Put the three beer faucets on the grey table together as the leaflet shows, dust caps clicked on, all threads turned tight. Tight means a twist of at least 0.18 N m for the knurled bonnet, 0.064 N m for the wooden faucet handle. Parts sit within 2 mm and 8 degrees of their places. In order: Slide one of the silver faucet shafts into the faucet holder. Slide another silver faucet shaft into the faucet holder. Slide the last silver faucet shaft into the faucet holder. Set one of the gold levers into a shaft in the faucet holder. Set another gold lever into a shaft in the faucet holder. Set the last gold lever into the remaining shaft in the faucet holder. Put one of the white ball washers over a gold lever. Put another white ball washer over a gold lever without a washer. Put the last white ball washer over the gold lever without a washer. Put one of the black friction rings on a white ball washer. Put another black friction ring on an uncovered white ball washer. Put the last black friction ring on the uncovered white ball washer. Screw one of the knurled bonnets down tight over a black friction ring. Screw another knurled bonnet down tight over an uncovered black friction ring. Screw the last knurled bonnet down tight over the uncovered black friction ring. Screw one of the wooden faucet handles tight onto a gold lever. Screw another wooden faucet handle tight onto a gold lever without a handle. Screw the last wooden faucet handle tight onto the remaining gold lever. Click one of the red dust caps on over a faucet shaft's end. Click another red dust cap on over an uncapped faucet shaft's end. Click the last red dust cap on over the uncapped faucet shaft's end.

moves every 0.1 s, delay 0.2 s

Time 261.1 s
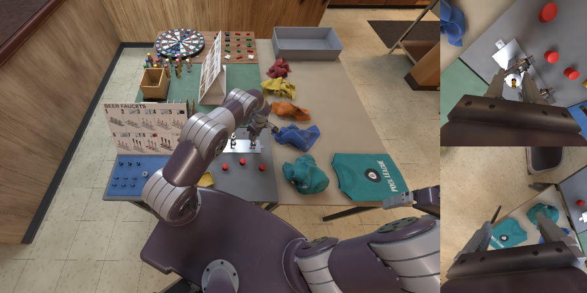C560 R639641273501600500410501543094e590538253 L545704380500600499433500425038e514599339 E525560

L499499499500445500500
L499499499500447499500
L499499499500455499500
L499499500500466500486
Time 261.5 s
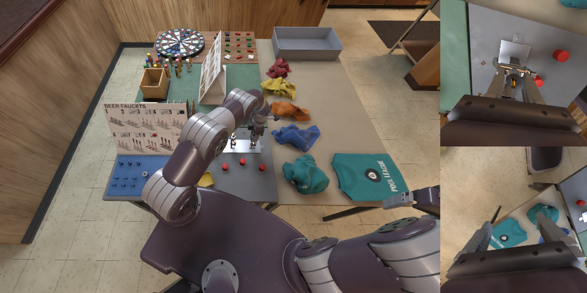C560 R639641273501600500410501543094e590538253 L545703380500600500513500401038e514599339 E525560

L499499500500482500500
L499500499500494500500
hold
hold
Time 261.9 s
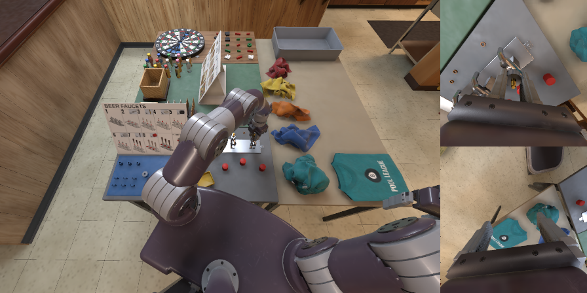C560 R639641273501600500410501543094e590538253 L545703380500600500560500420029e514598339 E525560

hold
hold
L499500499500524500500
L499500499500548500500
L499500499500555500500
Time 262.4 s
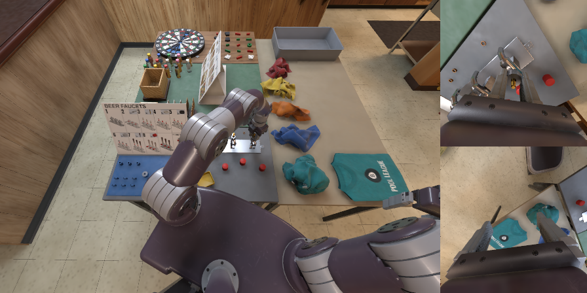C560 R639641273501600500410501543094e590538253 L545703380500600500557500418029e514599339 E525560

L499500499501555500500
L499500499501556500500
L499500499501556500500
L499500499500557500500
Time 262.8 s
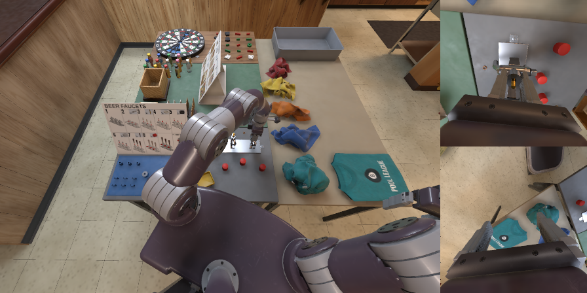C560 R639641273501600500410501543094e590538253 L545703380500600500477500403029e514598339 E525560

Re500500500 L499500500500556500500e499505498
L499500500501555500500
L499500500501556500500
L499500500501556500500
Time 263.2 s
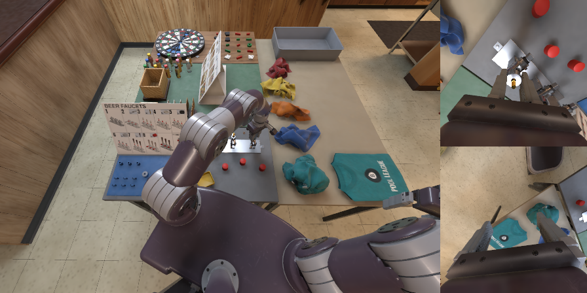C560 R639641273501600500410501543094e590538254 L545703380500600499412500453029e514599339 E525560

L499500500501556500500
L499500500501557501500
L499500500501557501500
L500500500500556500500
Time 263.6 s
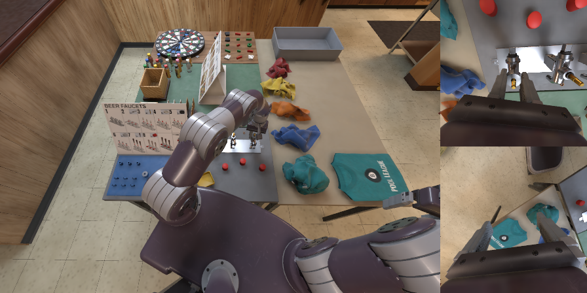C560 R639641273501600500410501543094e590538254 L545704380500600500407501536029e514599339 E525560

L500500500500555500500
L500500500501555500500
L500500500501555500500
L500500499501556500500
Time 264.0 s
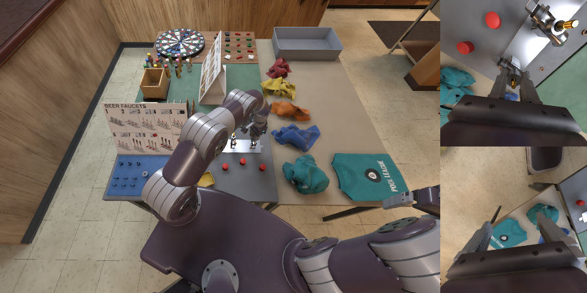C560 R639641273501600500410501543094e590538254 L545704380500600499466501594029e514599339 E525560

L500500499501556500500
L500499499501556500500
L500499499501556500500
L500499499501556500500
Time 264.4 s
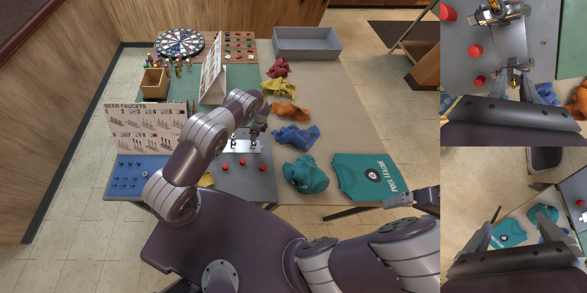C560 R639641273501600500410501543094e590538253 L545704380500600499549501587029e514599339 E525560

L500499499501556500500
L500499499501556500500
L500499499500554500500
L499499498500545500500
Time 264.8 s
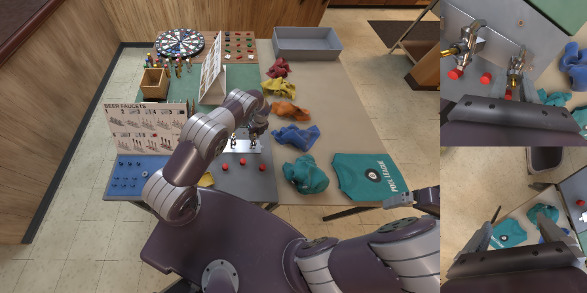C560 R639641273501600500410501543094e590538253 L545704380500600500598500520029e514599339 E525560

L499499498500533500510
L499499498500519500508
L499499499500502500500
L499499500500477499500
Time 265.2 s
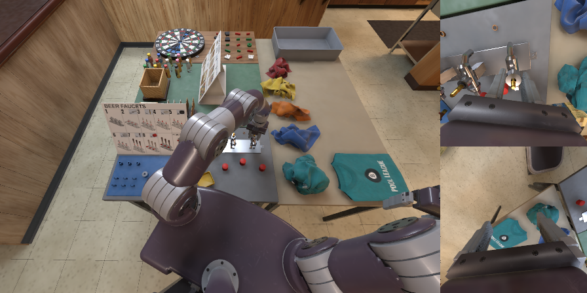C560 R639641273501600500410501543094e590538253 L545704379500600499592500461039e514599339 E525560

L499499500500455499500
L499499500500446500500
L499499500500445500500
L499499500500445500500
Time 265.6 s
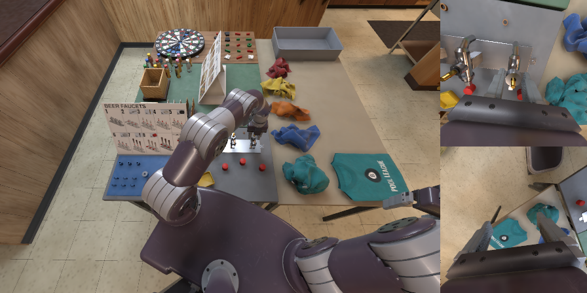C560 R639641273501600500410501543094e590538253 L545704380500600500600500504037e514599339 E525560

L499499499500444499500
L499499499500444499500
L498499499499443500500
L498499499499444500500
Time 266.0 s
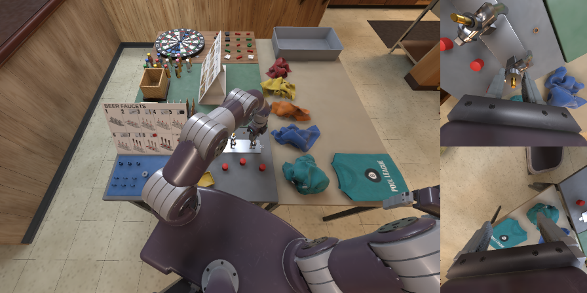C560 R639641273501600500410501543094e590538253 L545704380500600500563500577037e514599339 E525560

L499499500500444500500
L499500500500445499500
L498500499500444499500
L498499499499445500500
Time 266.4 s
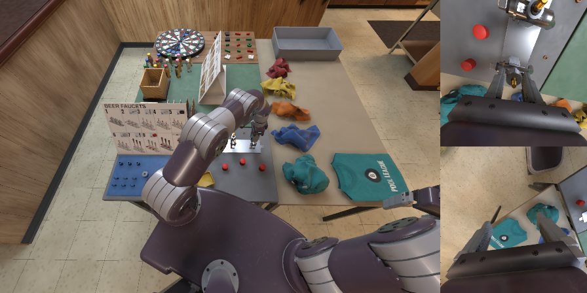C560 R639641273501600500410501543094e590538253 L545704380500600500483500598037e514599339 E525560

L499499499499445500500
L499499499500445499500
Re500500501 L499499499500444499500e498503498
L498499500500444499500
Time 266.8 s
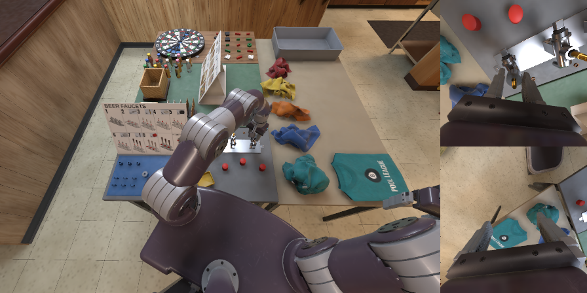C560 R639641273501600500410501543094e590538253 L545704380500600500415500552037e515599339 E525560

L498499500500445499500
L499499499499444499500
L499499500499444500500
L499499500500444500500
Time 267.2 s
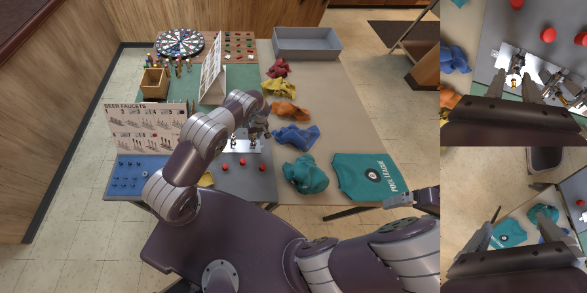C560 R639641273501600500410501543094e590538253 L545704380500600500405500470037e514599339 E525560

L499499499500444499500
L499499499500444499500
L499499500500444500500
L499499499500444500500
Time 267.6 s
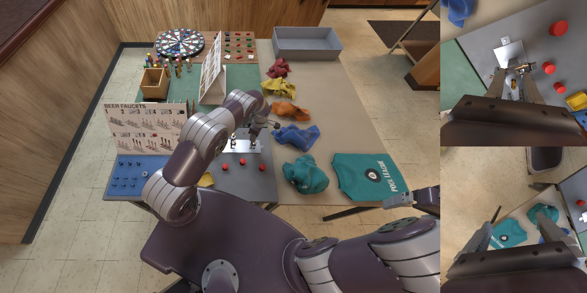C560 R639641273501600500410501543094e590538253 L545704380500600500460500408037e514599339 E525560

L498499499500446499500
L498499499500455499500
L499499500500466500487
L499499500500482500500
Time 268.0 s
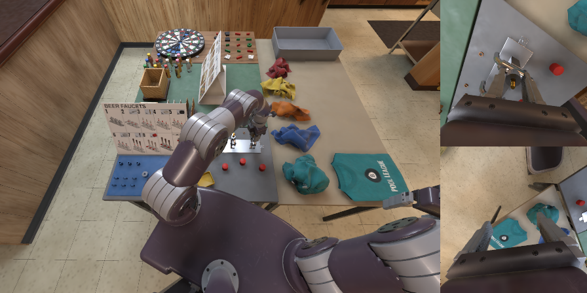C560 R639641273501600500410501543094e590538253 L545704380500600500541500409037e514599339 E525560

hold
L499499499500499500500
hold
L499499499500500500494
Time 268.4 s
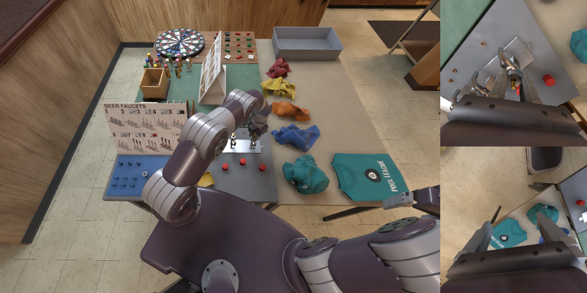C560 R639641273501600500410501543094e590538253 L545704380500600500561500421029e514599339 E525560

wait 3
L499499499500524500500
L499499499500548500500
L499499499500555500500
L499499499500556500500
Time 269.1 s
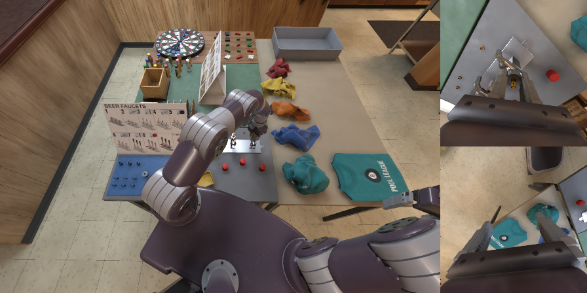C560 R639641273501600500410501543094e590538253 L545704380500600500540500408029e514599339 E525560

L499499499501556500500
L499499499501556500500
L499500499501556500500
L498500500500556500500
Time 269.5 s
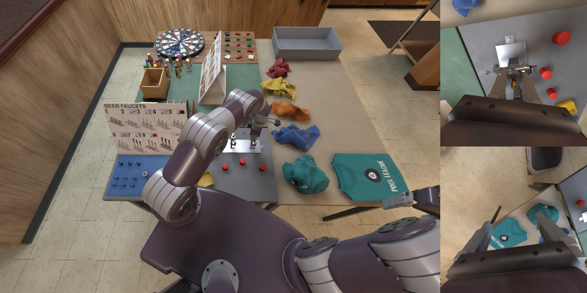C560 R639641273501600500410501543094e590538253 L545704380500600500457500410030e514599339 E525560

L498500500501557500500
L498500500501557500500
L499500501501556500500
L499500501501556500500
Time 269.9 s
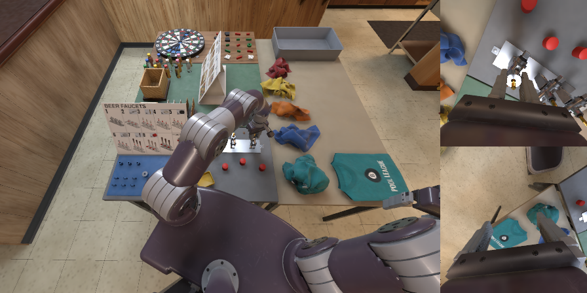C560 R639641273501600500410501543094e590538254 L545704380500600500404500473029e514599339 E525560

L499500501501557500500
L500500501501556500500
L500500501501555500500
L500500500501555500500
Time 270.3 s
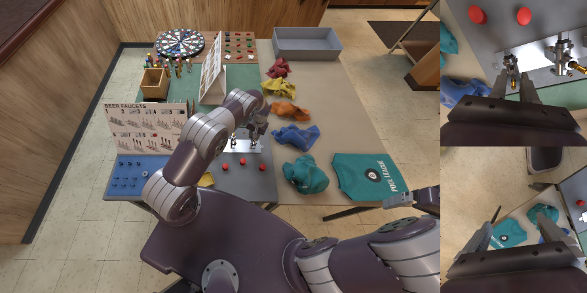C560 R639641273501600500410501543094e590538254 L545704380500600499417501556029e514599340 E525560

L500500500501556500500
L501500500502557500500
L501500500502557500500
L501499499501556500500
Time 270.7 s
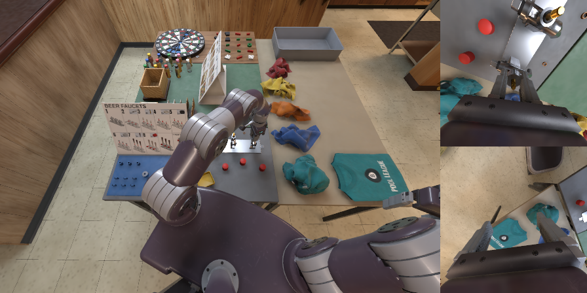C560 R639641273501600500410501543094e590538253 L545704380500600499487501599029e515599339 E525560

L501499499501556500500
L501499499501555500500
L501499498501556500500
Re500500501 L500499498501556500500e499503498
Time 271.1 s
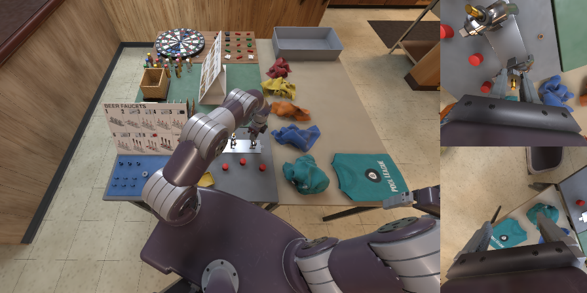C560 R639641273501600500410501543094e590538253 L545704380500600499566501575029e515599339 E525560

L500499498501555499500
L500499498500554500500
L500499498500546500500
L499499498500533500510
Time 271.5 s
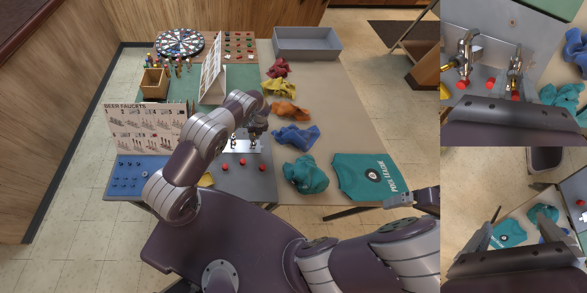C560 R639641273501600500410501543094e590538253 L545704380500600500600500500029e514600338 E525560

L499499498500518500509
L499499498500503500500
L499499499500478499500
L499499500500455499500
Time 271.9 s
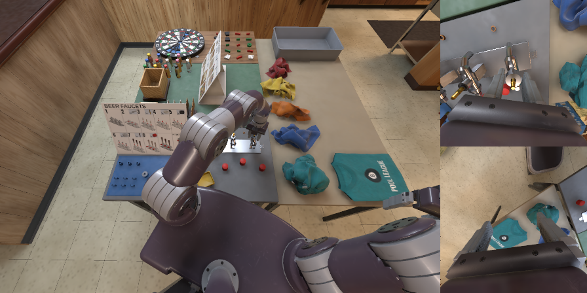C560 R639641273501600500410501543094e590538253 L545704380500600500591500459038e514600339 E525560

L499499500500445500500
L499500499500443500500
L499500499500444500500
L498499499500444499500
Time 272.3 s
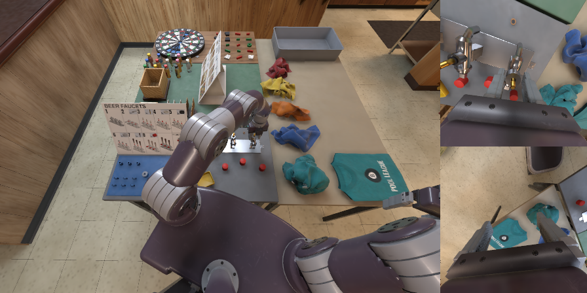C560 R639641273501600500410501543094e590538253 L545704380500600500597500524038e514599339 E525560

L498499499500445499500
L498499500499443499500
L499499500499444500500
L499499499499444500500
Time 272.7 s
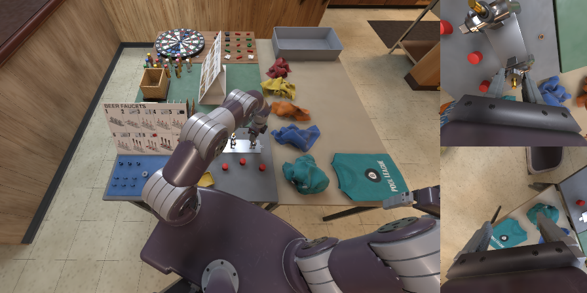C560 R639641273501600500410501543094e590538253 L545704380500600500545500589038e514599339 E525560

L499499499500444500500
L498499499500445500500
L499499499500445499500
L499499500500444499500
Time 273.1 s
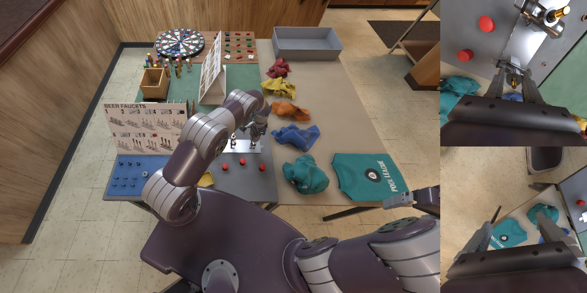C560 R639641273501600500410501543094e590538253 L545704380500600500463500593038e514599339 E525560

L498499500499444499500
L498499500499444499500
L499499499500443500500
L499499499500444500500
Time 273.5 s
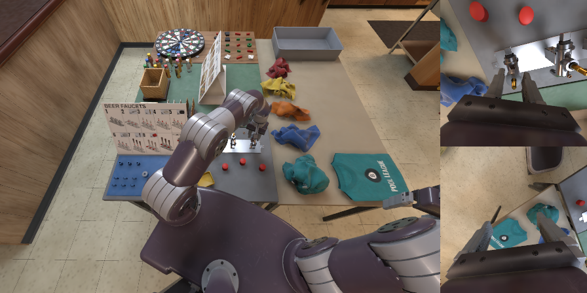C560 R639641273501600500410501543094e590538253 L545704380500600500406500533038e514599339 E525560

L499499499500444499500
L499499500500445499500
L499499500500444499500
L499500499500445499500
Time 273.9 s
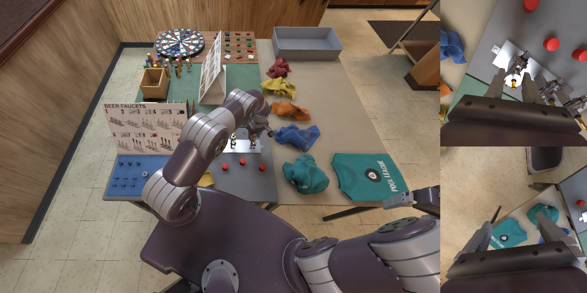C560 R639641273501600500410501543094e590538253 L545704380500600500414500450038e514599339 E525560

L498499499500444499500
L498499499499445500500
L499499500499444500500
L499499500500446500500
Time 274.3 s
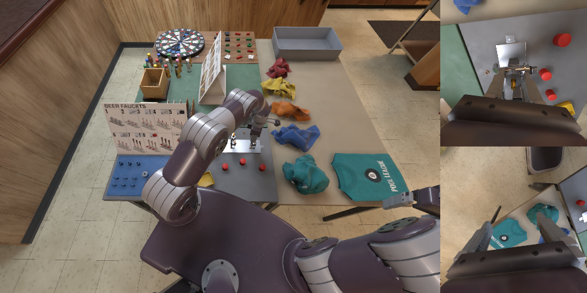C560 R639641273501600500410501543094e590538253 L545704380500600500481500402038e514599339 E525560

L499499499500455499500
L499499499500467499485
L498499499500482500500
hold
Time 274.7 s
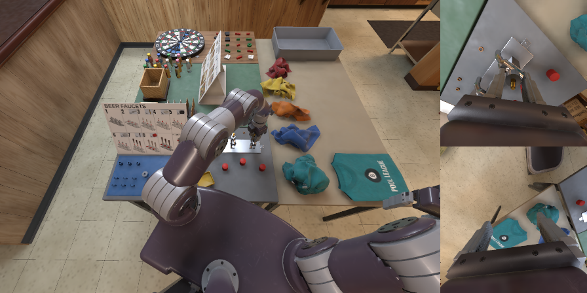C560 R639641273501600500410501543094e590538253 L545704380501600499552499415033e514599339 E525560

L499499499500499500500
hold
hold
hold
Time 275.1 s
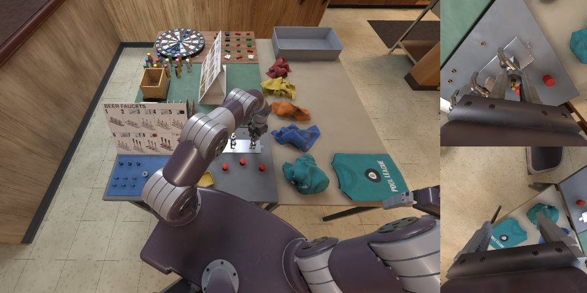C560 R639641273501600500410501543094e590538253 L545704380500600500561499421029e514599339 E525560

L499499499500522500500
L499499499501544500500
L498499499501550500500
L498499499501551501500
Re500500501 L498499499501551501500e499504498
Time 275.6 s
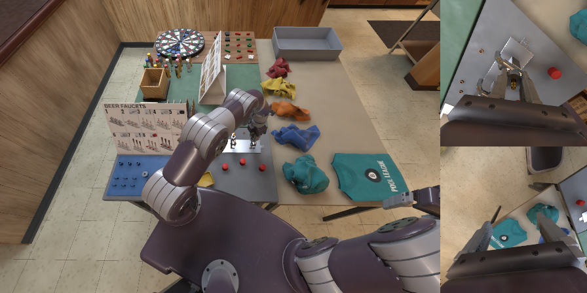C560 R639641273501600500410501543094e590538253 L545704380501600500533499405029e514599339 E525560

L499499499500551500500
L499499499500551500500
L499499499500551500500
L499499500501551500500
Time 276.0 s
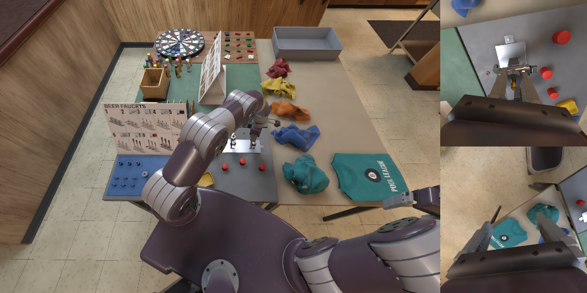C560 R639641273501600500410501543094e590538253 L545704380500600500457500410029e514600339 E525560

L499499500501551500500
L499499500500551500500
L499499500500550500500
L499499500501550500500
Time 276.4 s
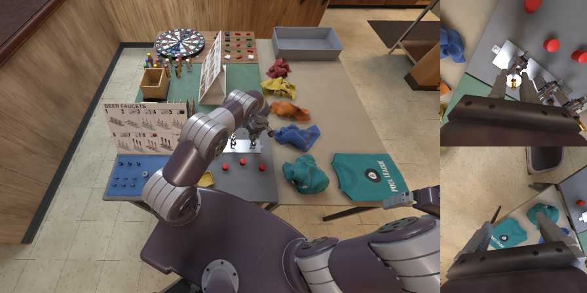C560 R639641273501600500410501543094e590538253 L545704380500600500406500467029e514600339 E525560

L499499500501551500500
L499499500501551500500
L500499500501551500500
L500499500501551501500
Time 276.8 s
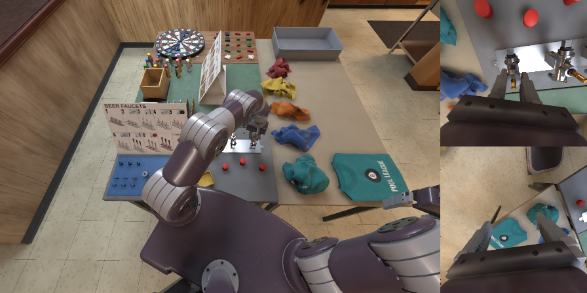C560 R639641273501600500410501543094e590538253 L545704380500600499409501542029e514599339 E525560

L500499500501549501500
L500499500501540500500
L500499499501529500500
L500499499501525500500
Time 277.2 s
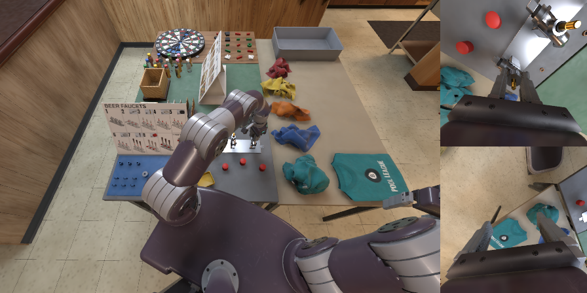C560 R639641273501600500410501543094e590538253 L545704380500600499465501594029e515600339 E525560

L500499499501524500500
L500499499500523500500
L500499499500524500500
L500499499501524500500
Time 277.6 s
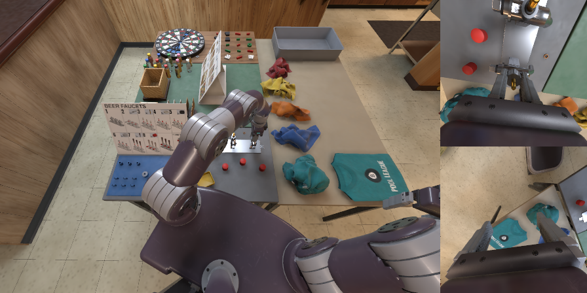C560 R639641273501600500410501543094e590538253 L545704380500600499505501600029e514600339 E525560

L500499499501524500500
L500499499500523499500
L500499499500523499500
L500499499500524500500
